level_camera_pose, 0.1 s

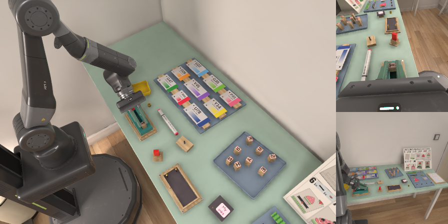R -189 794 516, 42 62 -67, -85 0 -53, 19. Base. Camera 1651, -9 81 58, 99 11 0
R453698379542562433415500447019 B500500500

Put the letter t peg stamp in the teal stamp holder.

R453700379542562433415500447013
